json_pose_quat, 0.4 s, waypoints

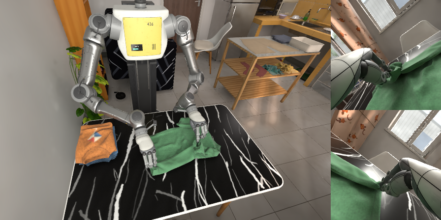R 725 -57 772, 47 7 -88, 87 12 48, 0, tips 18 45 134, 26 55 136, 4 52 134, -11 51 131. L 638 211 788, 55 7 -83, -83 -11 -55, 0, tips 20 -55 131, 29 -62 138, 5 -43 129, -11 -50 131. Base. Camera 1094 -113 1461, -71 20 -67, 23 97 4
{"right": {"position": [0.725, -0.057, 0.772], "rotation": [0.162, 0.635, 0.732, 0.187], "gripper": 0.000, "thumb": [0.018, 0.045, 0.134], "index": [0.026, 0.055, 0.136], "middle": [0.004, 0.052, 0.134], "ring": [-0.011, 0.051, 0.131]}, "left": {"position": [0.638, 0.211, 0.788], "rotation": [0.217, -0.721, 0.631, -0.189], "gripper": 0.000, "thumb": [0.020, -0.055, 0.131], "index": [0.029, -0.062, 0.138], "middle": [0.005, -0.043, 0.129], "ring": [-0.011, -0.050, 0.131]}, "base": [0.000, 0.000, 0.000]}

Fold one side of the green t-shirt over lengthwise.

{"right": {"position": [0.722, -0.057, 0.765], "rotation": [0.169, 0.634, 0.729, 0.195], "thumb": [0.024, 0.088, 0.108], "index": [0.018, 0.027, 0.121], "middle": [0.005, 0.040, 0.127], "ring": [-0.011, 0.051, 0.132]}, "left": {"position": [0.631, 0.210, 0.772], "rotation": [0.234, -0.716, 0.626, -0.203], "thumb": [0.023, -0.087, 0.109], "index": [0.018, -0.029, 0.122], "middle": [0.006, -0.043, 0.128], "ring": [-0.011, -0.052, 0.131]}}
